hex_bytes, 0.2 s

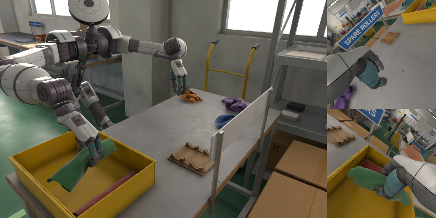R -253 499 674, 0 100 0, 78 0 -62, 33, tips 21 27 154, 31 79 155, 6 82 155. L 82 462 1239, 0 100 0, -44 0 90, 30, tips 21 -33 153, 29 -83 155, 6 -83 155. Base. Camera 1465, 0 42 91, 100 -1 0

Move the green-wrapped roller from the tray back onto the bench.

8097BF701800800800D9F800800800800800800800800800800800800800800800BEB800800800800800800800800800800800800
